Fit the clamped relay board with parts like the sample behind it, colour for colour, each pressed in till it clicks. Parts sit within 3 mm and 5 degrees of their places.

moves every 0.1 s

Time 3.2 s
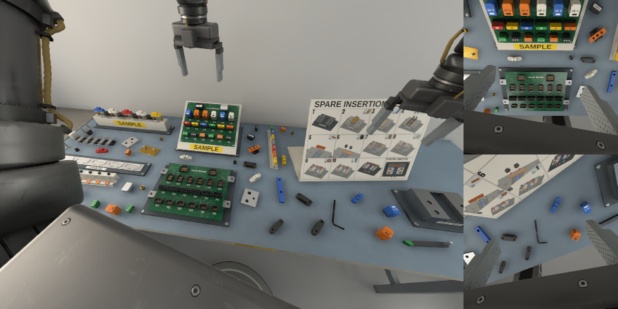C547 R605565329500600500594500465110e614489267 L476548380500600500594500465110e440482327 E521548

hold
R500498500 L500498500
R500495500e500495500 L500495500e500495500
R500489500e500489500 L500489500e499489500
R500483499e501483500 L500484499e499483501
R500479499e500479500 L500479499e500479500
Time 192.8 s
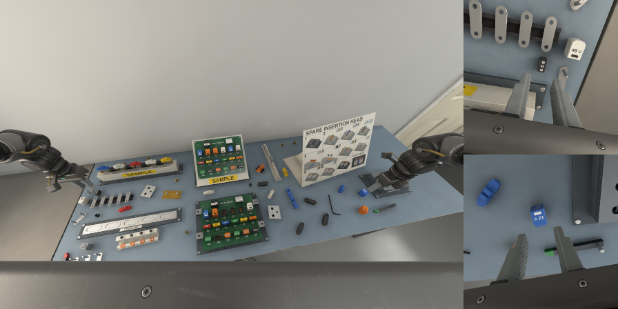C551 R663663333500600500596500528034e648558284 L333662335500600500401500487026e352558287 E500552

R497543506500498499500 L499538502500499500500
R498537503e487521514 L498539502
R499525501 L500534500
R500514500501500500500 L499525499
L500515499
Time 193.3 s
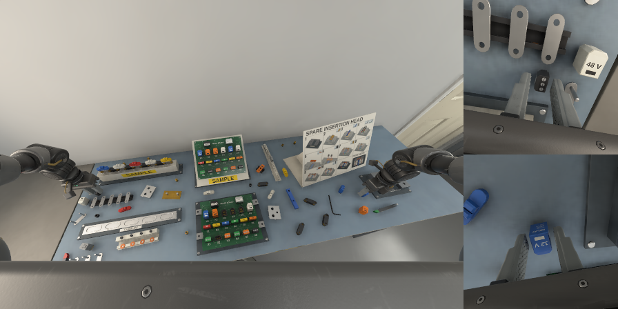C551 R662679334501600500596500529034e643567291 L333679335500600500401500486026e358570292 E500552

L500508500
R500500500 L500504500
L500501501
hold
R500500500500500500466 L500500500500500500473
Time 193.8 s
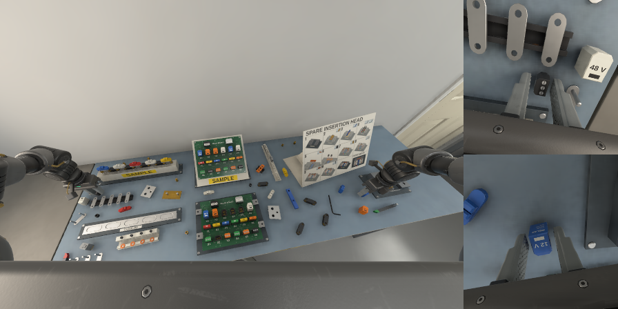C551 R662679334500600500596499529034e643568290 L333681335500600500401500486026e359572293 E500552

hold
hold
hold
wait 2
R500494500 L500494500
R500487500 L500486500
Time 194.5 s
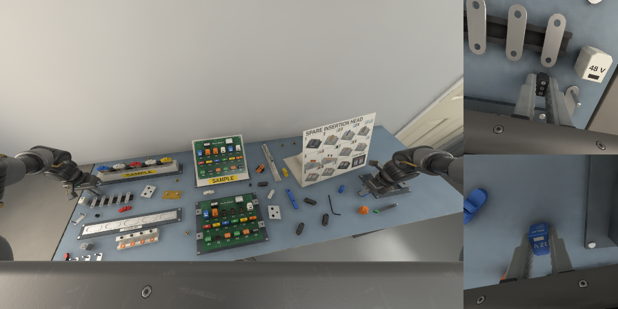C551 R662679334500600500596500529020e643567290 L333680335500600500401500486013e358571292 E500552

R500474500 L500473500
R498463498500499500500 L502462498500499500500
R490457498500495500500 L507456497500497500500
R481460496500489500500 L515456494500494500500
R466470495500480500500e509478488 L529466491500490500500
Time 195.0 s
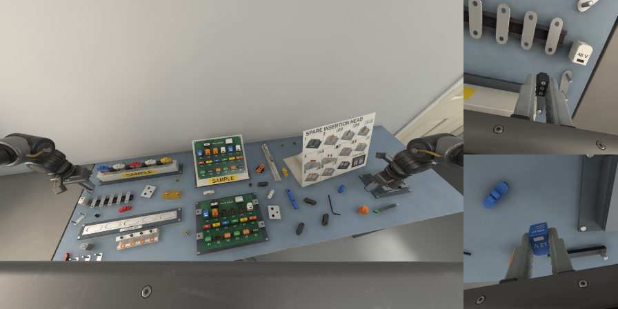C551 R659664334501600501594499533020e649557284 L335665335499600501401500483013e351559285 E500552

R453481494499473501500e504483492 L543477487499485500500
R441491492499467501500e502493497 L555489484499481499500e492491485
R435497491499463500500e499500502 L563496483500478499500e495495490
R431500491500461500500e495502510 L567500481500477499500
R430500490500460501500e491499518 L569501480500476499500
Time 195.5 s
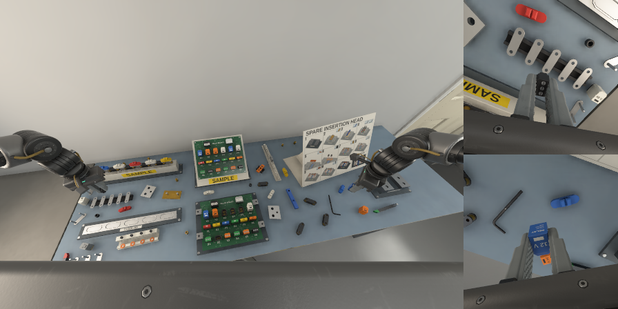C551 R630657330501600501561499579020e649553283 L362657327499600501412499452013e347554278 E500552

R431500491500461501500e486500525 L568501480499476499500
R431500491499460501500e482500531 L568501480499476499500
R431500491499461500500 L568500482500477500500
R430500490500460500500 L569501481500476500500
R431500490500461500500 L569500480499476499500
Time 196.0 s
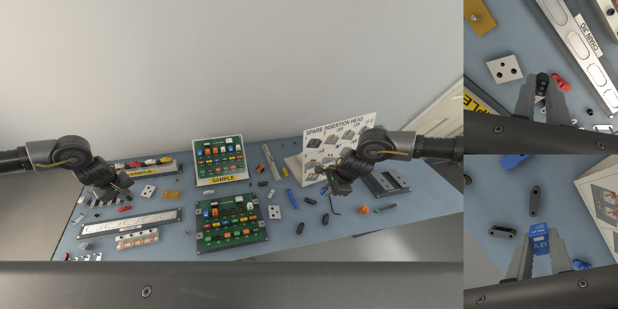C551 R597656325500600501498499600020e640553298 L395656318499600501437500422013e352557287 E500552

R431500490500460501500 L568500480499476499500e532509545
R431500491499461501500 L567500481500476500500
R430500491500460501500 L568500480500475500500
R431501490500461500500e438505544 L569501480500475499500e559514554
R431500490500461500500 L569500481499476499500e572506556
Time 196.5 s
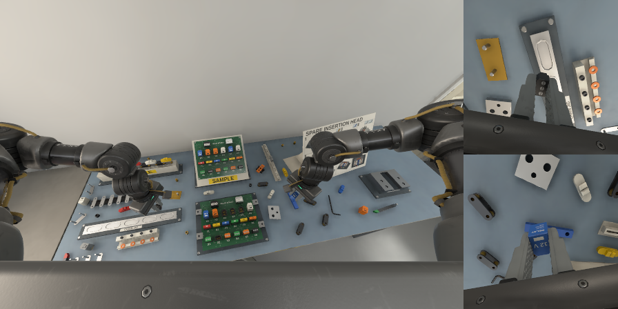C551 R567657321500600500442500581020e616556320 L424657309499600500469500405013e373564311 E500552

R431499490500461500500 L567500481499476500500e582501554
R431499490500460500500 L566500480500476500500e587503546
R431500490500460500500 L561499481500478500500e587497536
R433500490500461500500 L552499484500481500500e577496524
R436503491500464500500 L538499489500486500500e556496514
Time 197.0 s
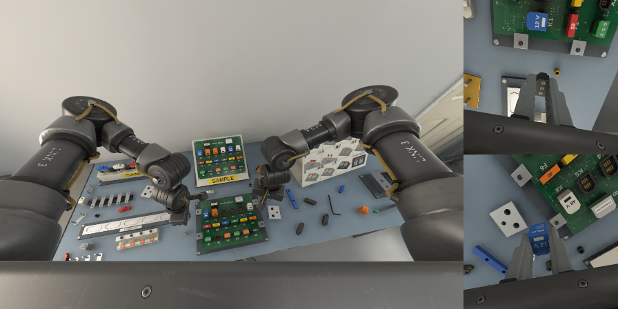C551 R529657316500600500402500521020e579558334 L458657299499600500509500400013e413563332 E500552

R443507491500468500500 L525500492500490500500
R455513493500475501500 L512500496
R470516496500483501500
R485515499500492501500 L501500500
R495513499500497500500
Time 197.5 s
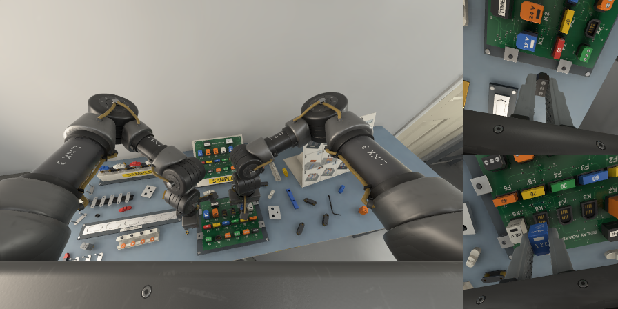C551 R511663313500600500401500483020e559564334 L465657298499600500518500402013e423563333 E500552

R500507500
hold
R500500500
hold
hold
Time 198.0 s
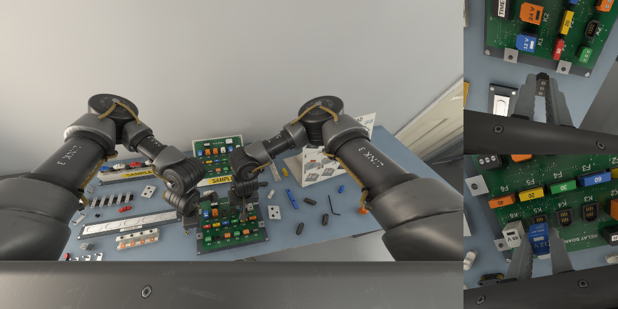C551 R510665313500600500402500482020e558565334 L465657298499600500518500402013e423564333 E500552

hold
R501509500
R500518501
R500521501
R500517500
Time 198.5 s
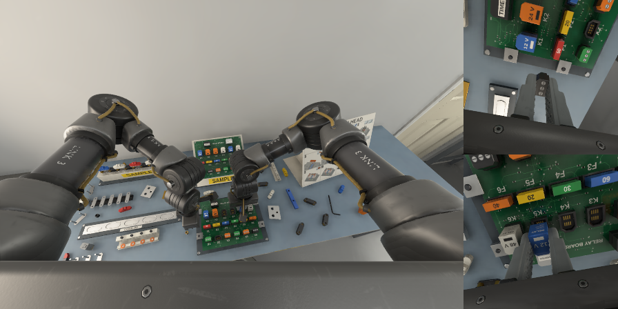C551 R510671313500600499402500483020e558569333 L465657298499600500518500402013e423564333 E500552

R500515500
R500515500
R500514500
R500515500
hold
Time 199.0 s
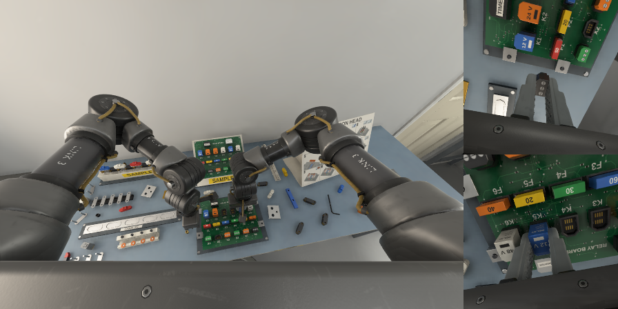C551 R510673315500600500402500482020e558572334 L465657298499600500518500402013e423564335 E500552

hold
R500512500
R500508500
R500503500
R500498500
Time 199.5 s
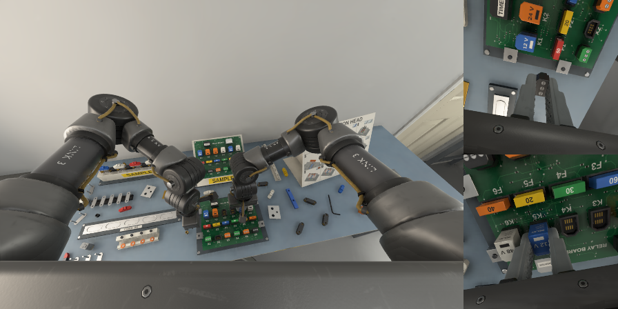C551 R510673314500600500402500483020e558571333 L465657298499600500518500402013e423564334 E500552

R500497500
hold
hold
hold
hold
R500497500500500500510
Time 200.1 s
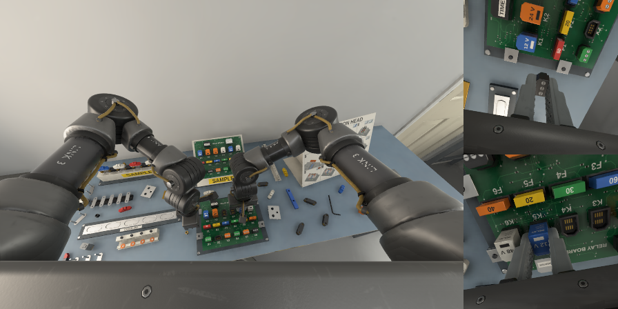C551 R510673313500600500402500483020e558572332 L465657297499600500518500402013e423563333 E500552

R500497500500500500509
hold
hold
L501500500
R500496500 L506500497
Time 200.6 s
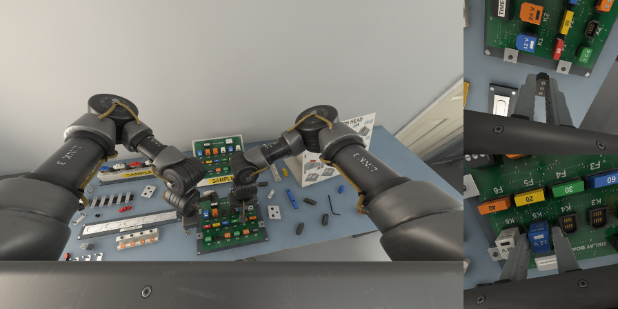C551 R510672313500600500402500483029e558571333 L465657298499600500518500402013e423564333 E500552

R501490499 L513500492
R503479499500501500500e502482504 L524500485500500499500
R509471499500504500516e508474505 L533501479e552501501
R520468500500509500500 L539505475e562504497
R534472500500515500500 L539511476
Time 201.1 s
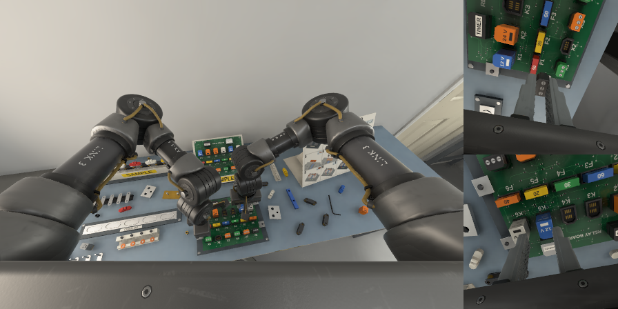C551 R514662313500600500401500488038e562562334 L477658290500600500518500402013e442565334 E500552

R549482499500522500500 L532517481
R559491499500527500500 L520520488
R566498499500531500500 L509519494
R568500499500532500500e575496483 L502515498
R570500499500532500500e576496475 L500508500
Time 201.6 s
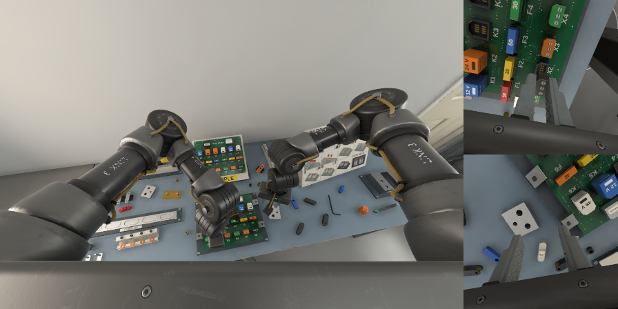C551 R541657313500600500405500532045e592558331 L486666285500600500518500402013e453574330 E500552

R570500499500532500500e575495468
R569500498500532500500e574493462
R570500498500532500500
R568500499500531500500
R569500499499532499500
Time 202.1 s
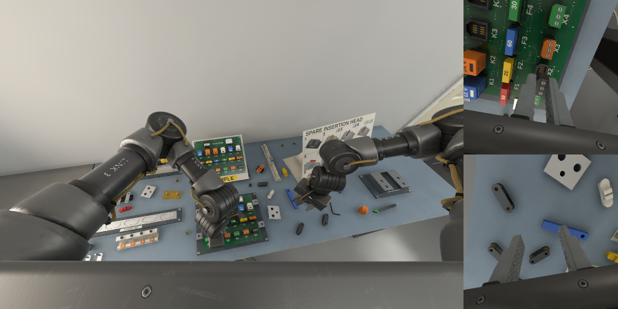C551 R575657313499600501435499576045e627556311 L486667285500600500518500402013e452575330 E500552

R569500499499532500500e555499438
R569500499500532499500e550501436
R569500498500532499500e541500438
R569500498500532499500e531497444
R569500499500532500500e525494448
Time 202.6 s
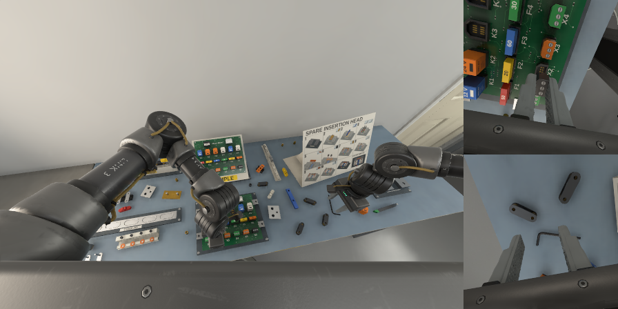C551 R609657312500600500485500599045e650554282 L486667285500600500518500402013e452574330 E500552

R569500499500532500500
R569499500501532499500
R569500499500531499500
R562500499500528499500
R554500499500525500500
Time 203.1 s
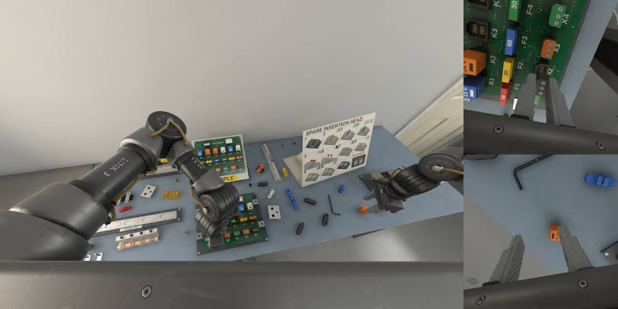C551 R642657311500600500536500593045e656554263 L486667285500600500518500402013e452574330 E500552

R538499500500519499500
R525499500500512499500
R512499500500506499500
hold
R500500500
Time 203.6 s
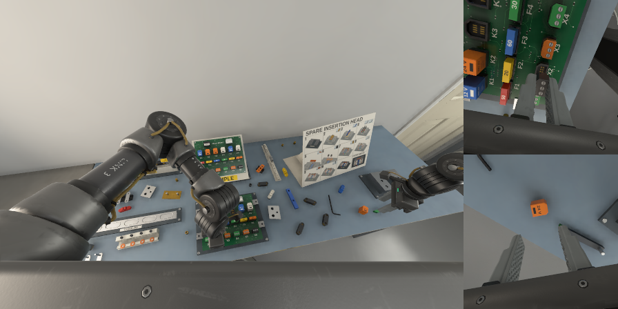C551 R654657311500600500554500584045e657554261 L486667285500600500518500402013e453574330 E500552

hold
hold
L500510500
L499519499
L499521499
L499517500
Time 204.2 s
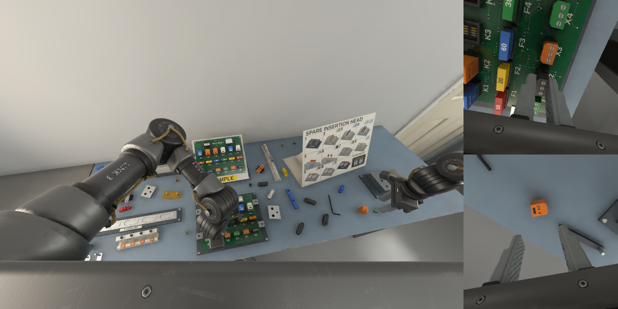C551 R654657311500600500554500584045e657554261 L486672284500600500518500402013e451579329 E500552

L500515500
L500516500
L500513500
L500514500
hold
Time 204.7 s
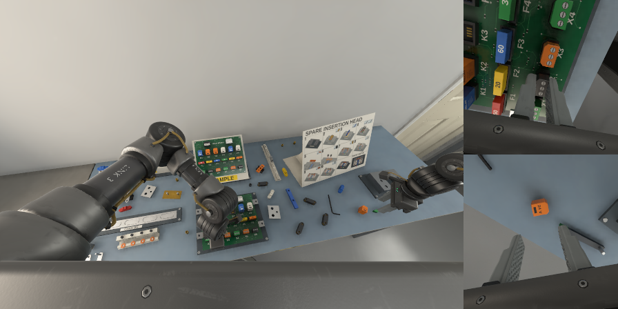C551 R654657312500600500554500584045e657554262 L485675285500600500518500402013e450582329 E500552

hold
L500511500
L500508500
L500503500
L500498500
L500497500
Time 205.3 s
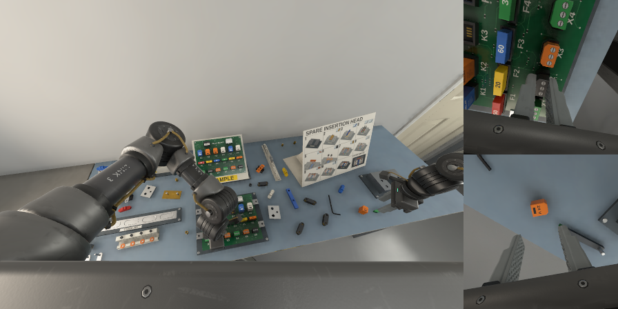C551 R654657311500600500554500584045e657554261 L485675285500600500518500402013e450581328 E500552

hold
hold
hold
hold
L500497500500500500510
hold
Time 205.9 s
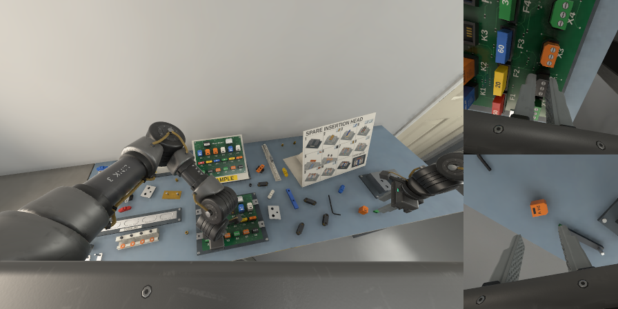C551 R654657311500600500554500584045e657554260 L485675284500600500518500402013e450582328 E500552

hold
hold
L500500500
L500496500
L499490500e504489503
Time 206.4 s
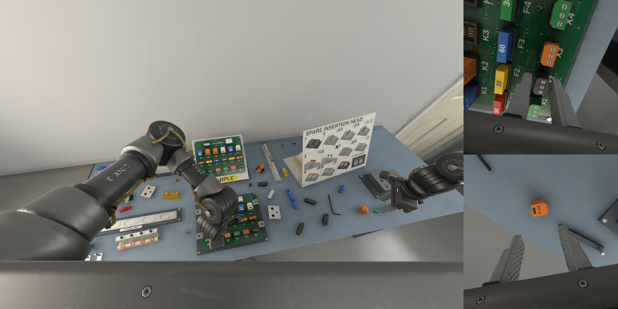C551 R654657311500600500554500584045e657554261 L486674284500600500518500402023e451581328 E500552

L498478501e506478506
L495468502500499500500
L486465507500496500500
L474468513500493500521
L459479521500489500500
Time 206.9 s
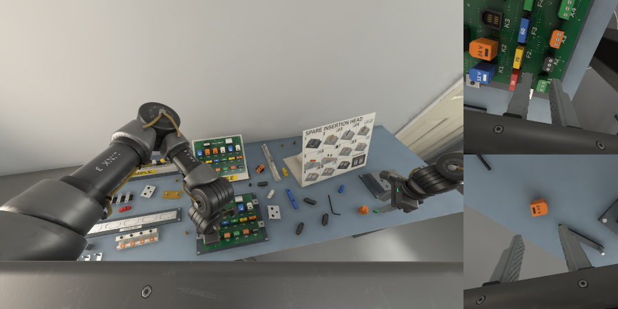C551 R653657311500600500554500584045e657554261 L482661286500600500521500402023e447567333 E500552

L448489525500486500500
L440497528500484500500
L436499528500483500500
L435500527500483500500e405487480
L436500525500483500500
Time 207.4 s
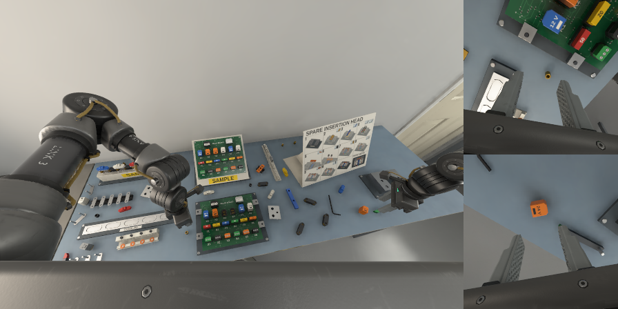C551 R654657311500600500554500584045e657554260 L453657300501600500547500412044e407561330 E500552

L435500524500483500500
L434500522500482501500
L433500521500482501500
L433500520500483500500
L433500518500483500500e442498442
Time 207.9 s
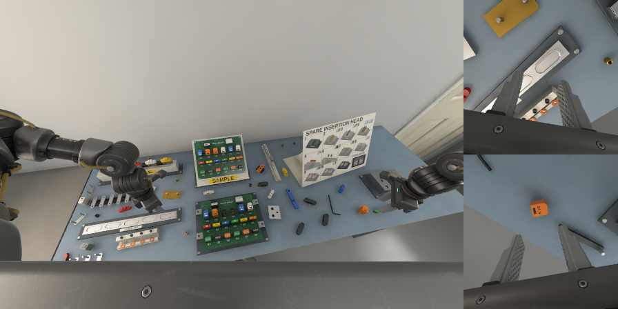C551 R654657311500600500554500584045e657554261 L421657311500600500570500429044e369555308 E500552

L432500516500483500500e452499443
L431500514500482501500e461496448
L432500513501483500500e471493454
L431500511501483501500
L431500510500483500500
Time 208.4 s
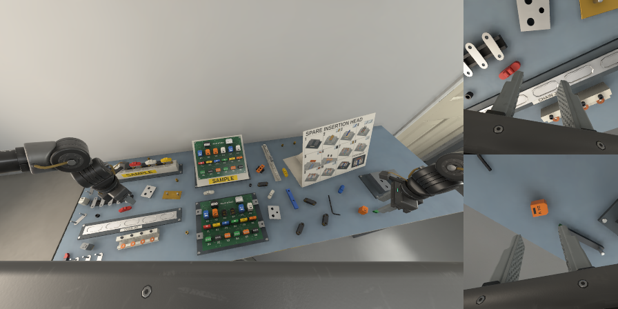C551 R654657311500600500554500584045e657554261 L387657318500600500588500452044e350554283 E500552

L432499508500483500500
L431500506500483500500
L430500504500483501500
L431500503500482501500
L431500502500482501500e497498493
